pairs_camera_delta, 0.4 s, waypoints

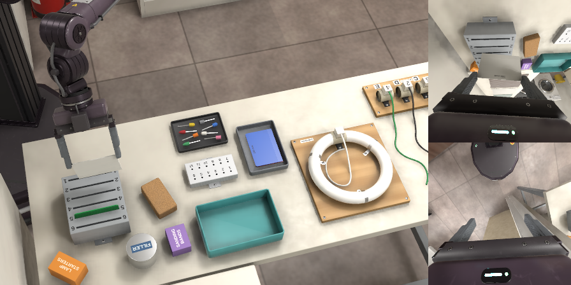R -726 -154 1434, -2 54 84, 100 9 -3, 110. L -265 32 1438, 18 92 35, 98 -21 4, 99. Base. Camera 1395, 2 -55 -84

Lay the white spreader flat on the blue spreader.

R: position x=-1 y=+0 z=+0 | L: position x=+77 y=-24 z=+12 rotation rx=+16.2 ry=+23.3 rz=+2.7 grip=-9 | base forward=+0 left=+0 turn_left=+0.0
